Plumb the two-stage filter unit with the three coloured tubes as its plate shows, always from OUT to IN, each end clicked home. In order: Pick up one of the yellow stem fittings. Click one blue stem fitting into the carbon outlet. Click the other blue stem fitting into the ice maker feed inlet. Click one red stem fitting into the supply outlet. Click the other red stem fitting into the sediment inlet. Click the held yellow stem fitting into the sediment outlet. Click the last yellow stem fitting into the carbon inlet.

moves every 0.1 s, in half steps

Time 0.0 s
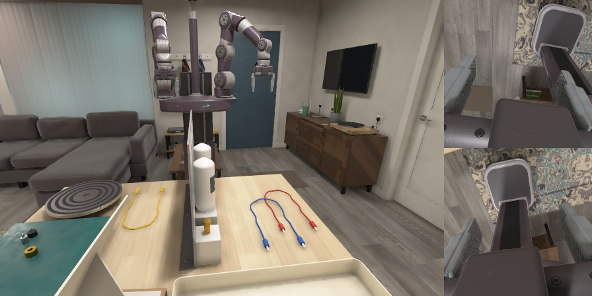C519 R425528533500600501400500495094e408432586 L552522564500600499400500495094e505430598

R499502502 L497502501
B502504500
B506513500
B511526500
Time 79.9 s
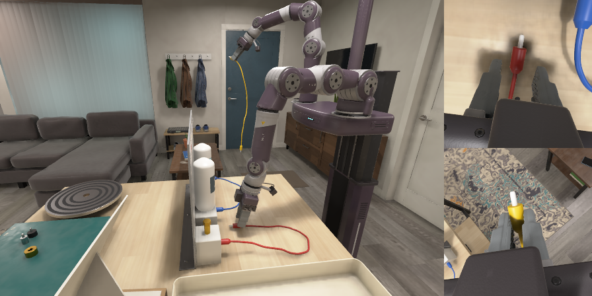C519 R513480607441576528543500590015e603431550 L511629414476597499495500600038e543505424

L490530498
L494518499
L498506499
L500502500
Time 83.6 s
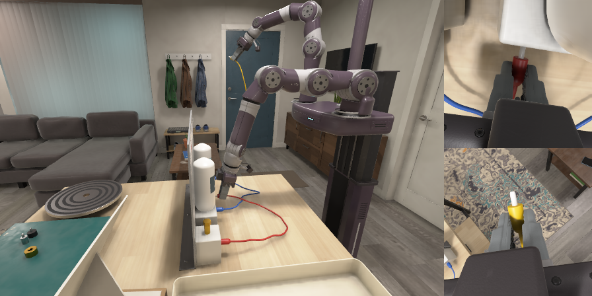C519 R513480607441576528543500590015e603431550 L493622449475596509487488598015e538504447

L484498497
L482498496
L474498495
L471500496500500500500
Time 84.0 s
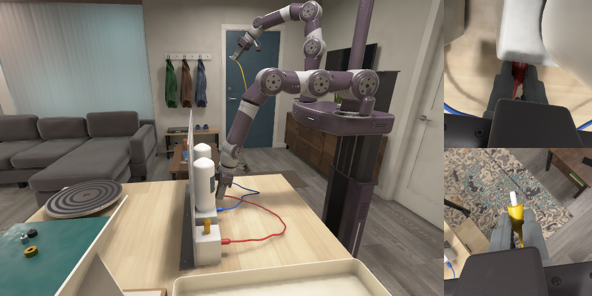C519 R513479607441575528543500590015e603431550 L490622448476597509488488598015e537506447

L474500495
L472500494
L474500495499500506500
L477500498499500513500
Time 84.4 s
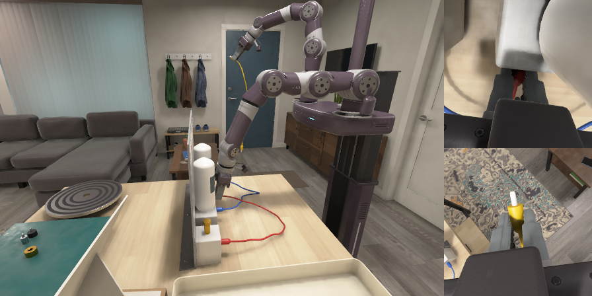C519 R514479607440575528543500590015e603431550 L489622448476597509488487598015e537508447

L477502496500498515500
L487500499499500506500
L497498497499500497500
L499498497
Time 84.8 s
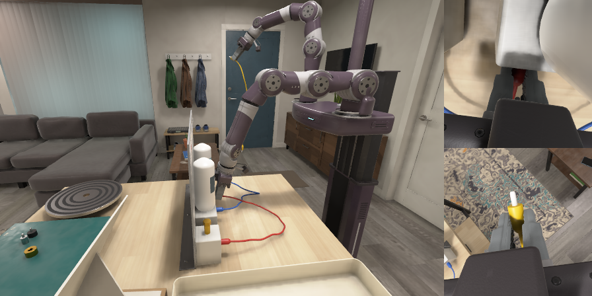C519 R513480607441576528543500590015e603431550 L489622448475596509488487598015e537507447

hold
hold
hold
hold
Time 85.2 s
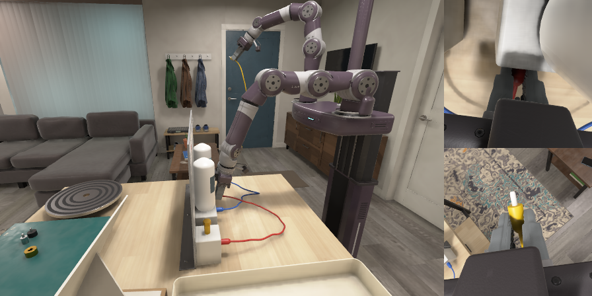C519 R513480607441575528543500590015e603431550 L489622448475596509488487598015e537506447

hold
hold
hold
hold
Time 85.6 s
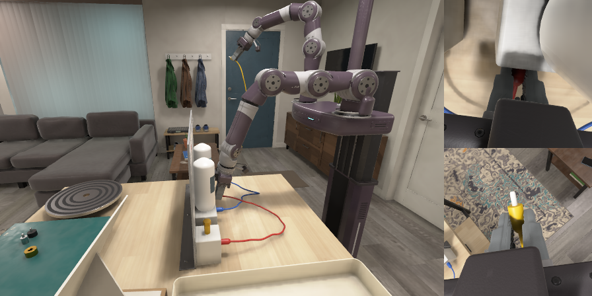C519 R513480607441576528543500590015e603431550 L489622448475596509488487598015e537506447

hold
hold
hold
hold
L503498499
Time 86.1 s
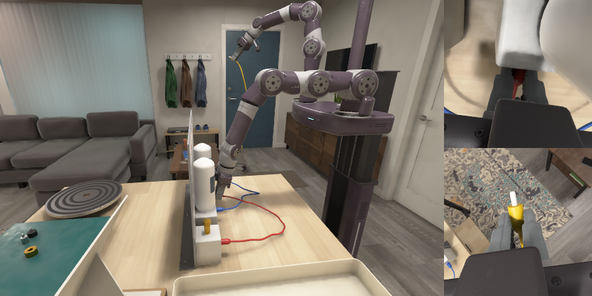C519 R513480607441576528543500590015e603431550 L489622448475596509488487598015e537506447

L505498498
hold
hold
hold
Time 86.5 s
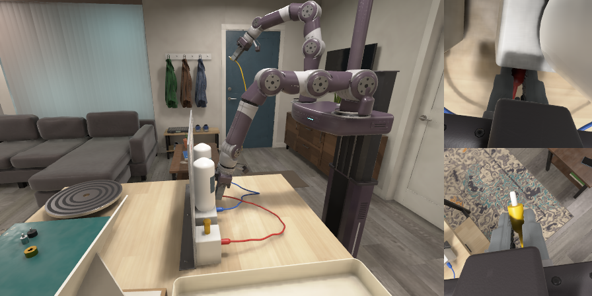C519 R513480607441576528543500590015e603431550 L489622448474596509488487598015e537506447

R505496494 L505498498498498499523
R503496488500498500500
R500496480500496500500 L504498500500500500500
R498498471500494500500 L504498500
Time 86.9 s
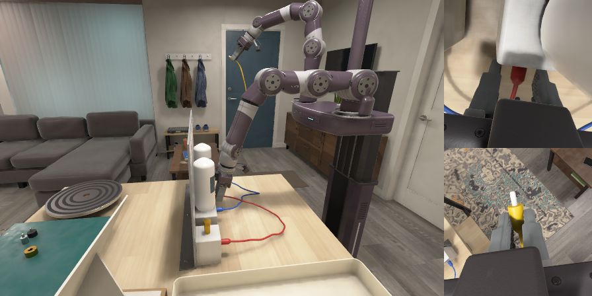C519 R512479604440575527541500591015e604430549 L489622448475596509488488598038e537506447

R498496460500494500500 L513484499501500498500
R498496451499492502500 L527468499502498495500
R497494439499488502500 L551446490506494492500
R496494430499486502500e520492489 L572434478511490490500e508458488
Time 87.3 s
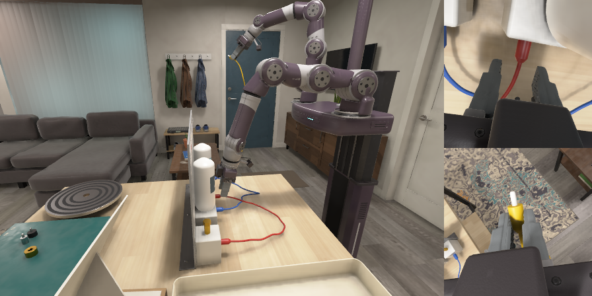C519 R511479593438575523535500594015e607430547 L496614447478597511484486598038e538498446

R498492418499486502500e511494494 L584438459511484490500e523422453
R497496409500484500500e527498493 L594448444513478491500
R499494396499482502500 L594464433512474492500
R501494386499480502500 L588474428511470494500
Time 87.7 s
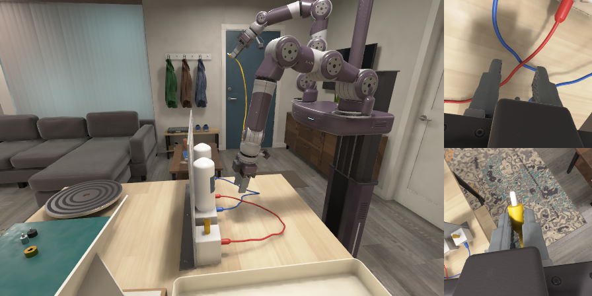C519 R510478574435574517525500597015e613430545 L514605435481597516468479592038e544484435

R503494383499478502500 L586482422509466495500
R504496383499478502500 L582486421506464496500
R505496386497478501500 L581490418503462497500
R509496388497478501500e505502509 L577492416500462500500e547488425
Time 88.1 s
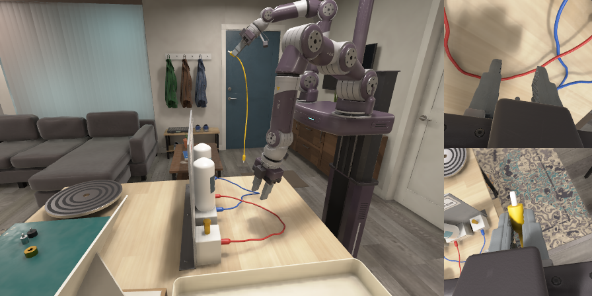C519 R511477550433574507510500600015e619430548 L531602418479597515445475580038e553479419

R513498385497478501500e504502520 L578494415497462501500
R517498385499480502500e498500519 L576494414496462500500
R519498386499480502500 L577492412493462501500
R520498388497478501500 L577492412488462501500
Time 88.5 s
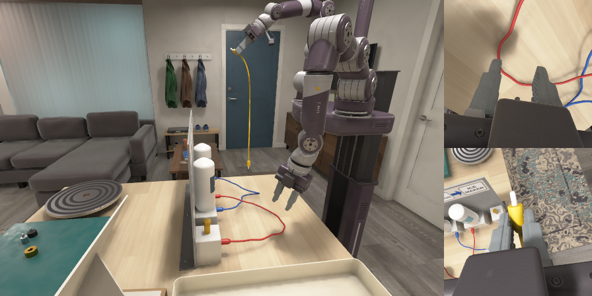C519 R514477526431573498496499600015e618430552 L547601400474597506426477563038e565477405

R524502390497478501500 L580492411485464500500
R526502389497478501500 L580492411484466497500
R528500390497478501500 L579490408482468496500
R528502390497478501500 L580492407479468493500
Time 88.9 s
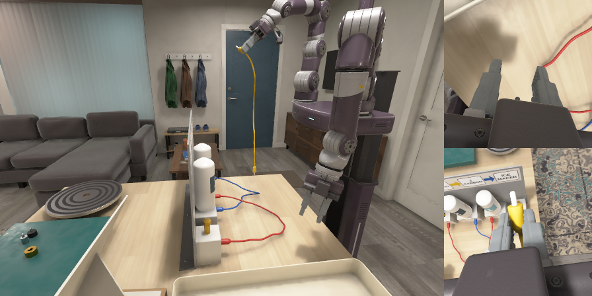C519 R519477503432572488481499598015e613430553 L563600381476597489412484545038e580475396

R532504391497478501500 L580492407478470490500
R534504390497478501500 L581490407476472489500
R536502391497478501500 L582490410477474487500
R539504395499478502500 L577490416479478488500
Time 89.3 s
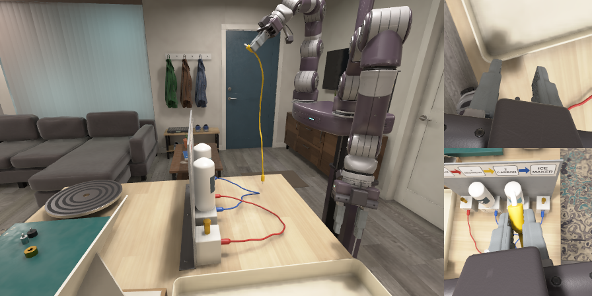C519 R526478480433571477467500594015e607430548 L580598363487595472404495529038e591476394

R541504395499478502500 L559492439484482491500
R543504394497480501500 L539494463490488493500
R544506397498480499500 L519496482495494498500
R545506400498478499500
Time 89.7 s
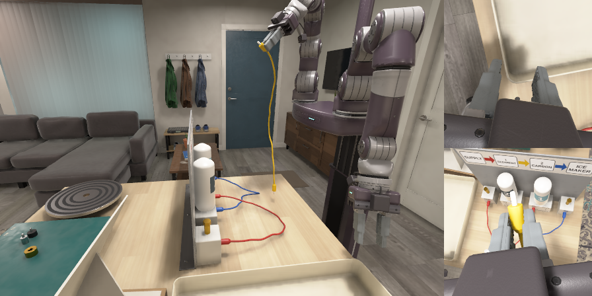C519 R535479458437571468454499589015e602430540 L587597355492593465403500522038e596476392

R545506406497480501500
R543506414497482501500
R538504425497484501500
R536504435497484501500
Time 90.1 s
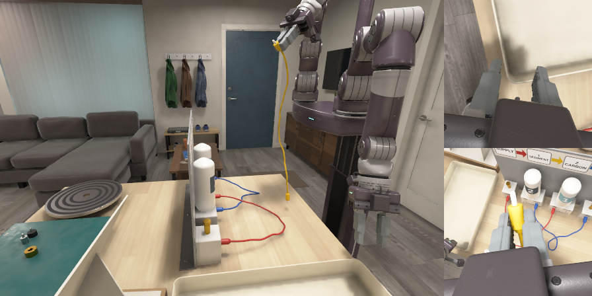C519 R542481442440570461445499584015e600432530 L587597355492593465403500522038e596476392

R532504444497488501500
R528502453498490499500
R521502463500492500500
R516500474500492500500
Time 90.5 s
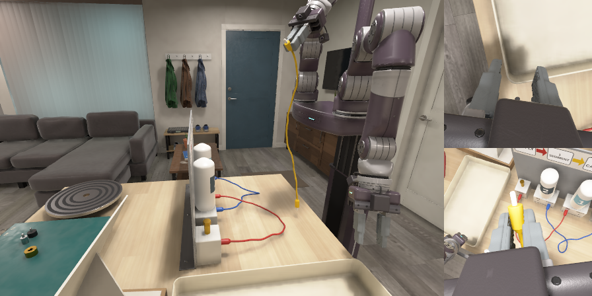C519 R548482431443570456438499579015e600434523 L587597355492593465403500522038e596476392

R511500485
R508500493
hold
R502498501
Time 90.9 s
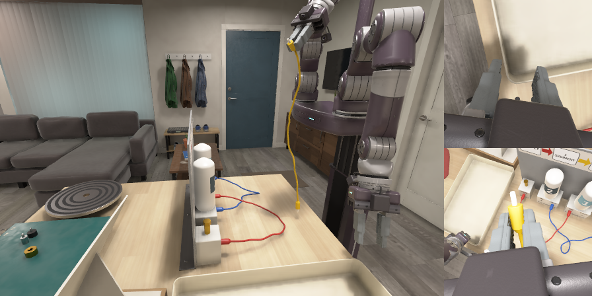C519 R549482429444570455437500578015e599434521 L587597355492593465403500522038e596476392

hold
hold
hold
hold
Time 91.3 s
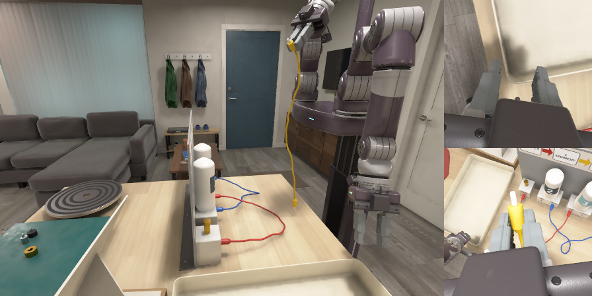C519 R549482428444570455437500578015e599434521 L587597355492593465403500522038e596476392

R502498505
R503496508 L500496504
hold
hold
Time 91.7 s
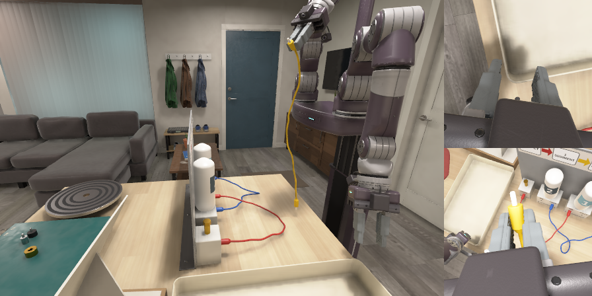C519 R550482429444570455437500578015e600434522 L587597356492593465403500522038e596476392

hold
hold
hold
hold
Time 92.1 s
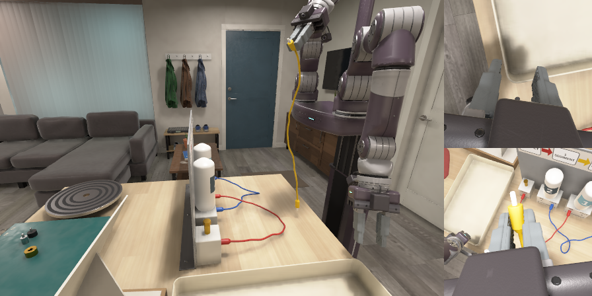C519 R550482429444570455437500578015e600434522 L587597356492593465403500522038e596476392

hold
hold
hold
hold
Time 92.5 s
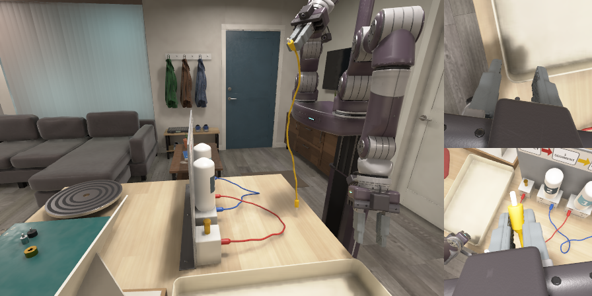C519 R550482429444570455437500578015e600434522 L587597356492593465403500522038e596476392

hold
hold
R500506504
R499516506
R500532509
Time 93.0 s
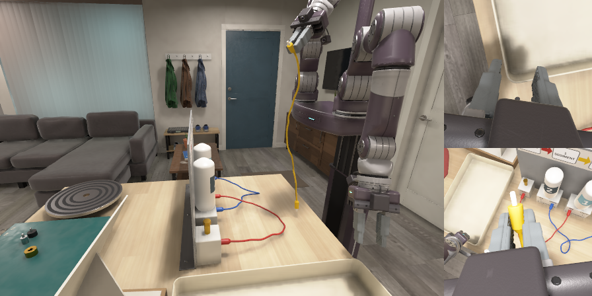C519 R549484429444570455437500578015e600434522 L587597356492593465403500522038e596476392

R500546511501502498500
R496564514502506495500
R489580519504508491500
R480594524506510487500
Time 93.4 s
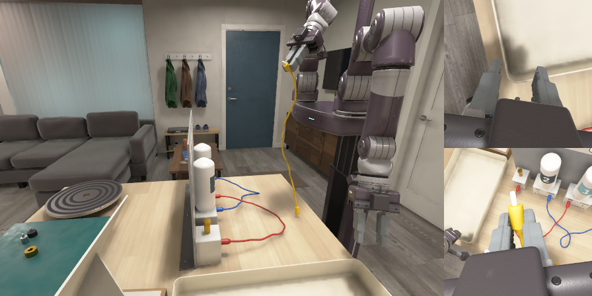C519 R548497432445572458440501580015e599435520 L587597356492593465403500522038e596476392

R474598528506512487500
R469600530506514487500
R466600531506514487500
R464598532504512486500
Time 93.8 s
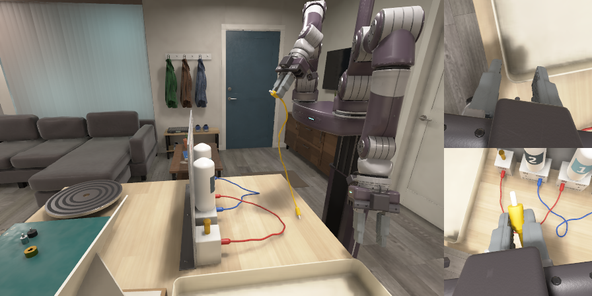C519 R541521438449580468449503586015e594440514 L587597356492593465403500522038e596476392

R462596531504512486500
R461594533504512486500
R459592532504512486500
R459592532502514486500
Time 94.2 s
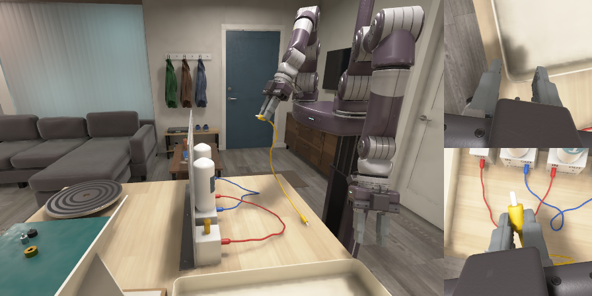C519 R532541444455586474457505590015e585446507 L587597356492593465403500522038e596476392

R459592532502514486500
R459592532502514486500
R457592531502512486500 L501498503
R457592531499512487500
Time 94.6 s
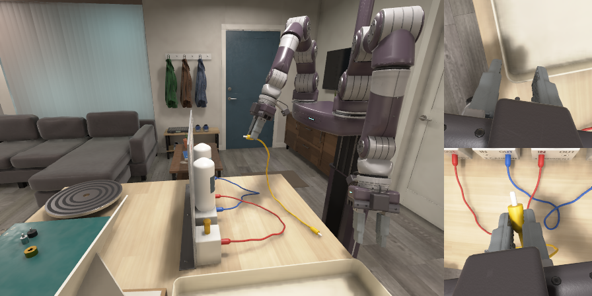C519 R523561450463591480467507594015e574456502 L587597356492593465403500522038e596476392

R459594532499514487500
R459592532499514487500
R457590531499514487500
R458590529499514487500
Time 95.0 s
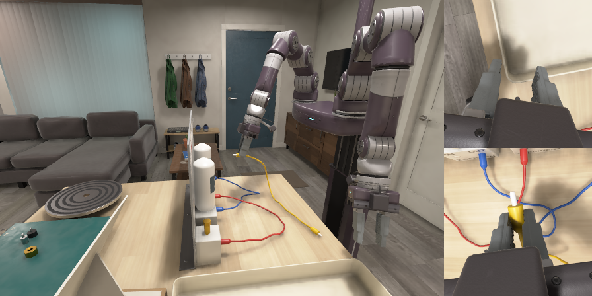C519 R514581457471594484479510597015e562470498 L587597356492593465403500522038e596476392

R459592528499512487500
R457592527499510488500
R456592524497510492500
R455592521
